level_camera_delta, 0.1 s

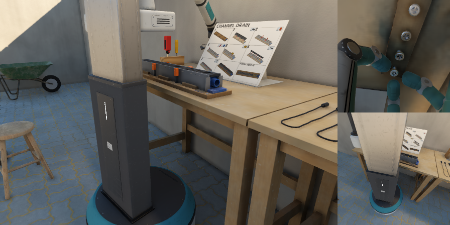R 304 224 1605, 0 100 0, 98 0 -21, 22, tips 0 -19 133, 113 -37 129, 11 15 133, -11 15 133, -113 -37 129. Base. Camera 1100, 0 34 94, 100 1 0

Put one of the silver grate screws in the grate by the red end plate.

R500500500500500500498t500502500i500500500m499499500r501499500l500500500 B500500500
